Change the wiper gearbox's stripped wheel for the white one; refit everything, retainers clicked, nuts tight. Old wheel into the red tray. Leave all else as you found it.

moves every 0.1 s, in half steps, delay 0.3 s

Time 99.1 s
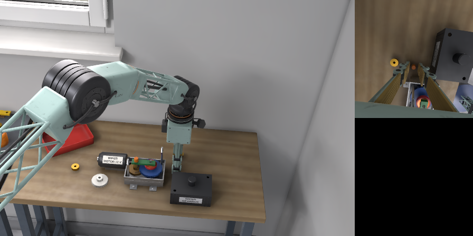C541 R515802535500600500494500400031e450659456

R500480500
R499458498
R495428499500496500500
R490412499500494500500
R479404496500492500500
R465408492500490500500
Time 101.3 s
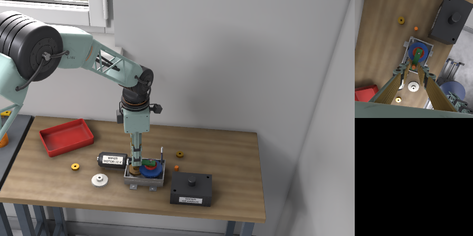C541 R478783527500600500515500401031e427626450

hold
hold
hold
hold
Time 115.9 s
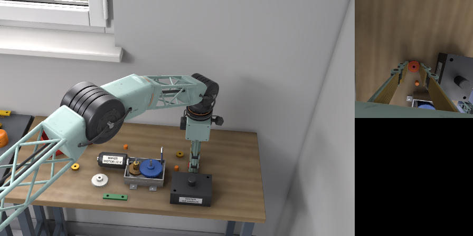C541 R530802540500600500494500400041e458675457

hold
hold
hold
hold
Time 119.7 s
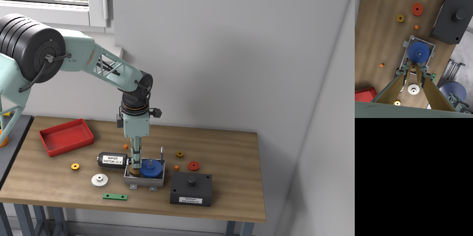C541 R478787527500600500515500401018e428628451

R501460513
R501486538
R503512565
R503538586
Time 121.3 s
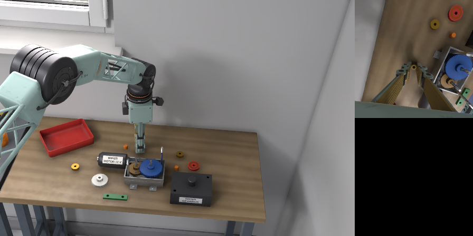C541 R479801559500600500515500401018e429657470

hold
hold
hold
hold
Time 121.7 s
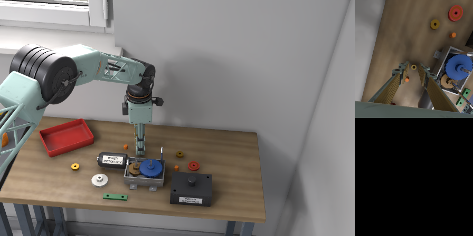C541 R479801559500600500515500401036e428657470

R502480499
R503458494500502500506
R511438471500504500500
R518436448500508500500
R525436428499514503500
R529438419499516503500
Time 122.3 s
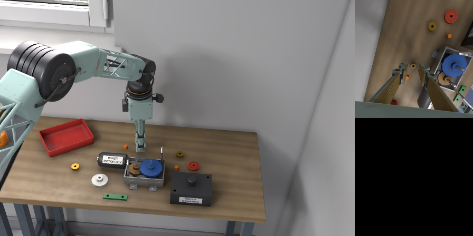C541 R480795557501600500514500401036e428654468

R531446413498518501500
R531456413497518502500
R527484427497514502500
R521510444496510500500
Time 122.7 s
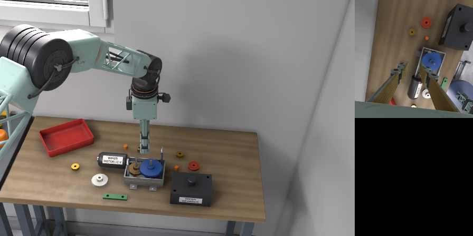C541 R486781541501600502504502400042e430637457

R512538468
R505558488
R499556498
R498538501
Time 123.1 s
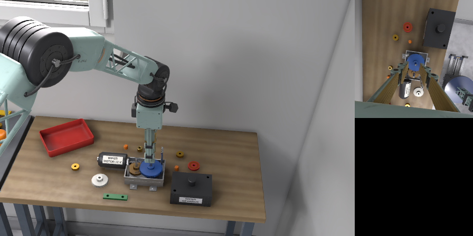C541 R491779527500600501494501400042e433627447

R500518500500500500500
R500510500
hold
R500498500500500500460
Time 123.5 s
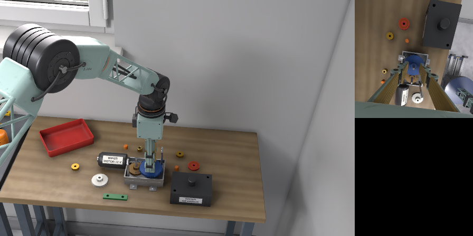C541 R491789526500600500494500400042e435633450

R501500502500500500460
R500500500500500500460
hold
R500500500500500500468
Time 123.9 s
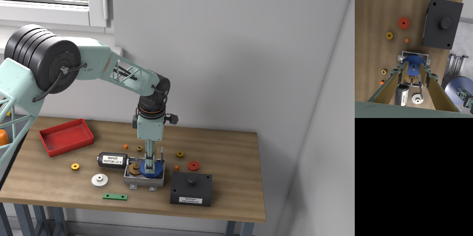C541 R491790526500600500494500400042e436634450

hold
hold
hold
R500484500
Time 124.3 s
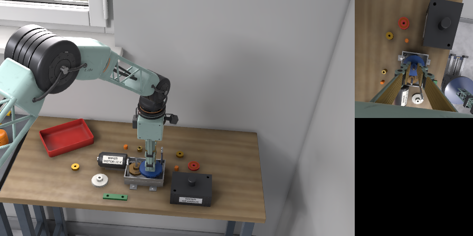C541 R491790526500600500494500400024e436634450

R500466500
R500454500
R500454500
R500454500
R500448500
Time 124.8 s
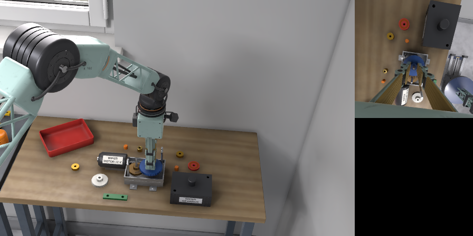C541 R491786526500600500494500400024e435632449

R500436500
R501426502
R504432514
R507456533
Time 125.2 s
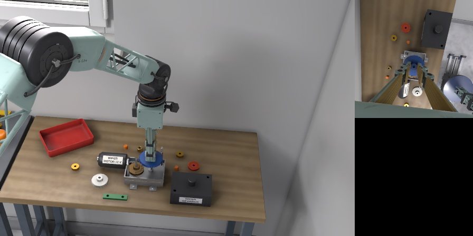C541 R491776526500600500494500400024e433626446

R513486559
R518512580
R520544588
R520560583
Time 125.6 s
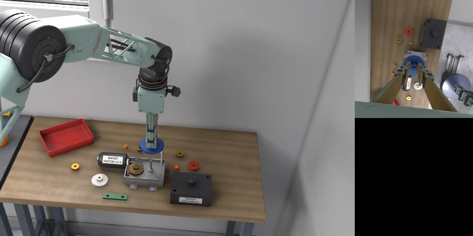C541 R492762529500600500494500400024e431622445

R518574575
R515584563
R512592549
R509596536
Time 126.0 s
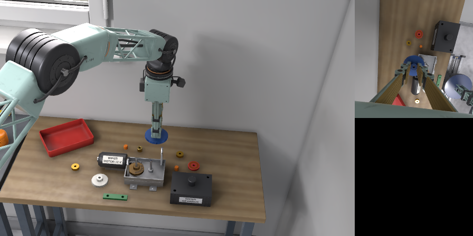C541 R496768547499600498494498400024e435642457

R506586522
R503568510
R502548503
R501534502
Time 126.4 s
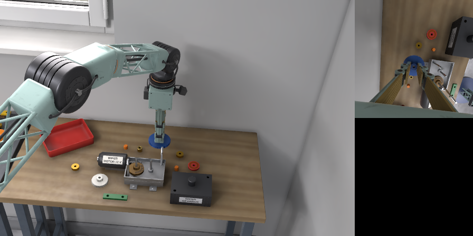C541 R498787558499600498494498400024e438662466

R499518498
R499510498500500500518
hold
hold
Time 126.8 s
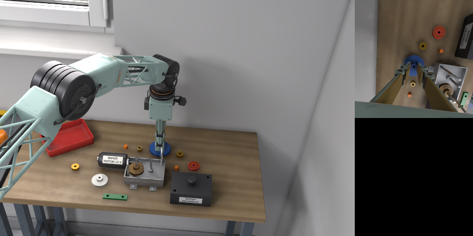C541 R498798559500600500494500400024e439668468

hold
hold
hold
hold
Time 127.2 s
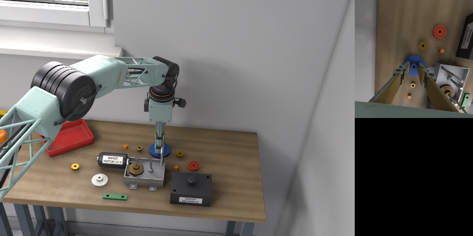C541 R498799559500600500494500400038e439669468

hold
R499482498
R496462493500498500496
R484442477500496500500
R472436456500492500500
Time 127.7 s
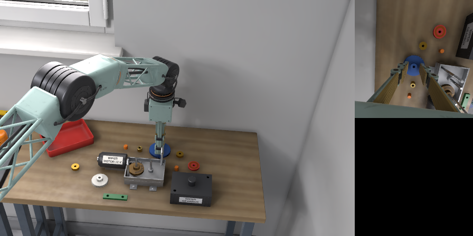C541 R498799559500600500494500400042e439669468

R460440438500488500500
R455450429500486500500
R452462424497484502500
R450468420497484502500
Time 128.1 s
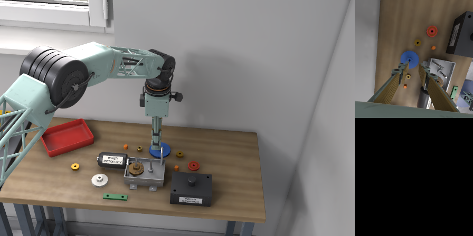C541 R494787552501600501499501400038e436655464

R453480426497486502500
R459492436495488503500
R471512457
R483530475495498503500
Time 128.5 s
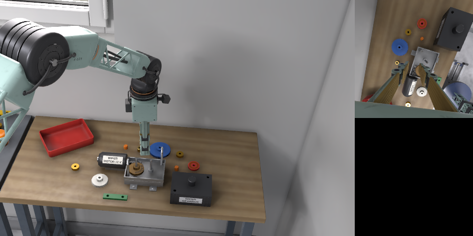C541 R483779536501600502510502401038e429631453

R493548488
R498558497
R500548500
R500532500
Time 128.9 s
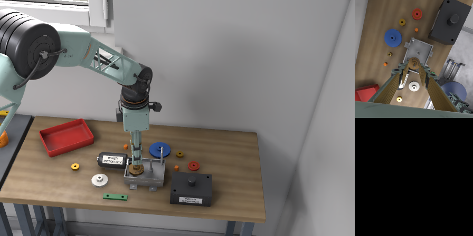C541 R478783527501600501515501401038e426624449

R500516500
R501506502
hold
R500500500500500500462
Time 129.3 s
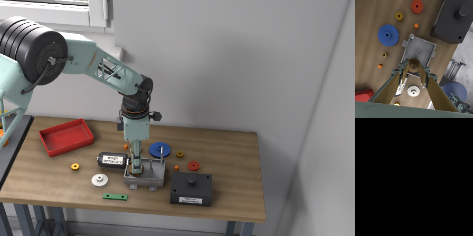C541 R478792527500600499515499401038e429630452

hold
hold
hold
hold
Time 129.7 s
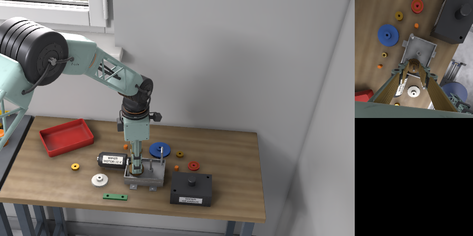C541 R478792527500600499515499401038e429631453

hold
hold
hold
R500482500
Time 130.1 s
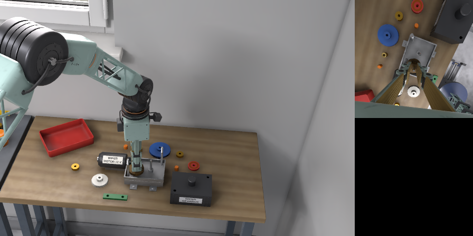C541 R478792527500600500515500401018e429631453

R500464500
R500452500
R500454500
R500454500
R500450500
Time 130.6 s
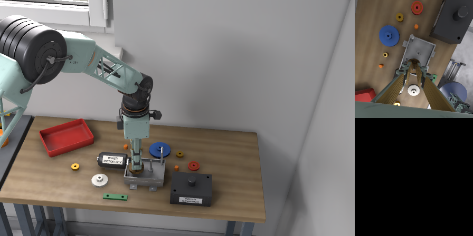C541 R478789527500600500515500401018e428628451

R495450503
R485450506
R458460519
R432472534
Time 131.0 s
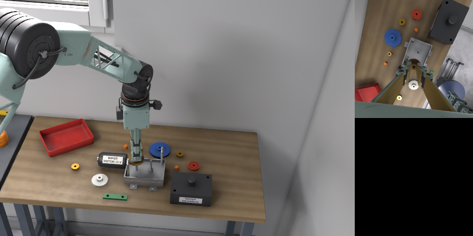C541 R478778527500600500515500401018e426623448

R412490544
R404496546
R405504548
R405510548
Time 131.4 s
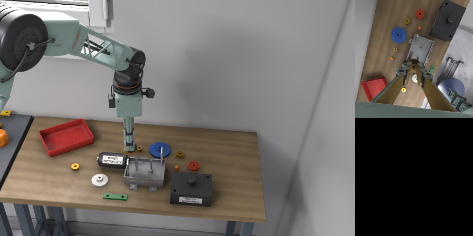C541 R469769531500600500514500401018e419618448

R404514546
R404516546
R407520547
R407524547
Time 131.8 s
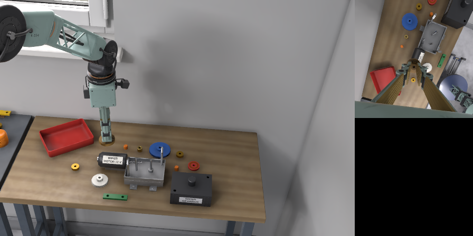C541 R449770542501600499515499401018e407618454

R409528546
R412530544
R421536539
R431542533
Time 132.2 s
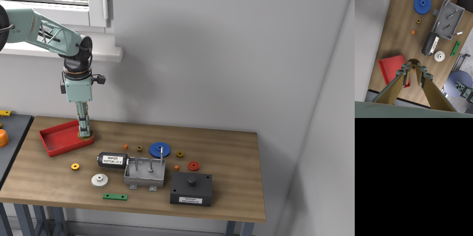C541 R428774552501600499514499401018e396621461

R456538523
R479532512
R495518503
R498506501
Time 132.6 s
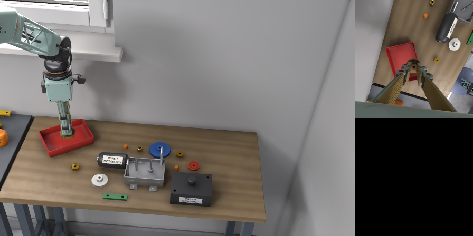C541 R410782560501600498515498401018e386628469

R500500500
hold
hold
hold
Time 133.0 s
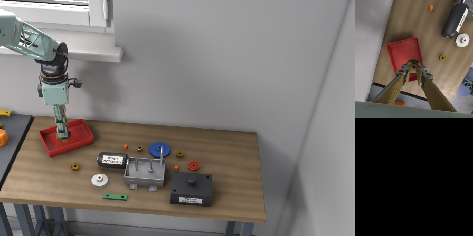C541 R407787562500600499515499401018e386630471

R493496500
R487496501
R488512500
R494534501
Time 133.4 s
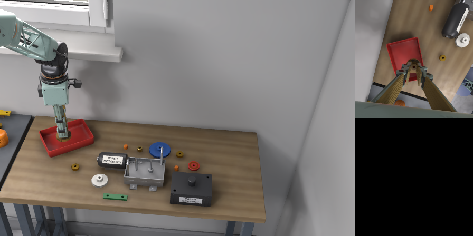C541 R407787562500600500515500401018e386630471

R498544501
R500542500
R500532500
R500522500
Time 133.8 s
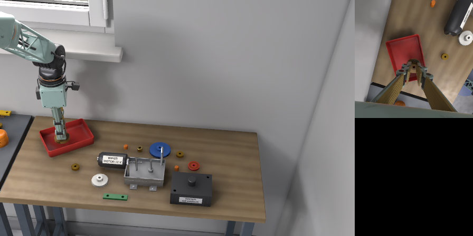C541 R405791562500600499515499401018e384632472

R499512498
R499508498502500499515
hold
hold
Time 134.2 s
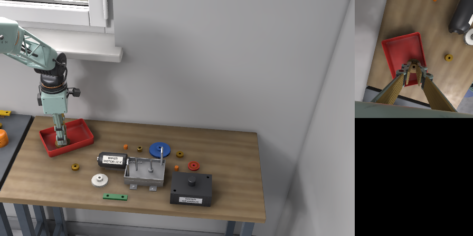C541 R405797562500600499515499401018e385636475

hold
hold
hold
hold
